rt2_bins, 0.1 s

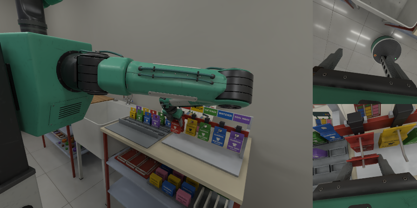R 524 -414 133, 55 -14 -82, -26 -97 0, 61. L 401 502 375, 0 0 -100, 0 -100 0, 110. Base. Camera -276 -592 481, 89 35 -28, 38 -92 6

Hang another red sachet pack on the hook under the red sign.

0 133 127 126 128 128 128 118 128 128 128 128 128 128 0 128 128 128
